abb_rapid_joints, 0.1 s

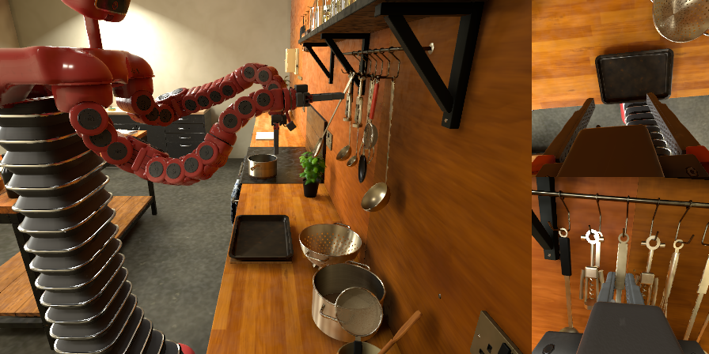R joints -31 19 26 22 22 -19 15, 839 -75 616, 99 10 6, 10 -99 0, 15. L joints 48 38 -30 4 22 -39 20, 655 169 387, 0 0 -100, 0 -100 0, 80. Torso joints 879. Camera 624 -1074 717, -1 94 -34, 100 1 -1
T_ROB_R: MoveAbsJ [-31.3,19.2,25.7,21.9,21.7,-18.5,14.5], vmax, fine, tool0;
T_ROB_R: g_MoveTo 15.1;
T_ROB_L: MoveAbsJ [48.0,37.7,-29.5,4.3,22.3,-39.2,19.6], vmax, fine, tool0;
T_ROB_L: g_MoveTo 80.0;
Set_torso [879.2];

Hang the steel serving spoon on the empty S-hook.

T_ROB_R: MoveAbsJ [-32.3,18.9,25.5,20.8,19.7,-15.9,14.7], vmax, fine, tool0;
T_ROB_R: g_MoveTo 0.1;
